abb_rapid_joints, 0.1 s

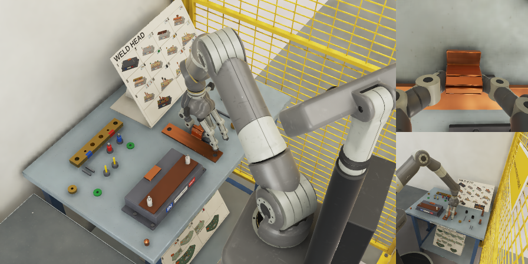R joints 31 47 -12 97 0 46 128, 480 -370 33, -5 1 -100, -98 17 5, 27, tips 0 -27 174, 30 94 176, 0 23 176, -30 94 176. Torso joints 831. Camera -68 748 1446, 29 -59 -75, -90 -44 0
MoveAbsJ [31.3,47.2,-12.4,97.4,0.3,45.7,128.3], vmax, fine, tool0;
g_MoveTo 26.8;
Set_thumb [0.0,-26.8,174.5];
Set_index [30.3,94.3,176.3];
Set_middle [0.0,23.3,176.4];
Set_ring [-30.3,94.4,176.2];
Set_torso [830.5];

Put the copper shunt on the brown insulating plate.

MoveAbsJ [30.7,44.8,-13.3,97.7,-0.8,48.4,127.6], vmax, fine, tool0;
g_MoveTo 10.9;
Set_thumb [0.0,-2.5,164.1];
Set_index [30.3,94.2,176.4];
Set_middle [0.0,-13.4,158.8];
Set_ring [-30.3,94.5,176.1];
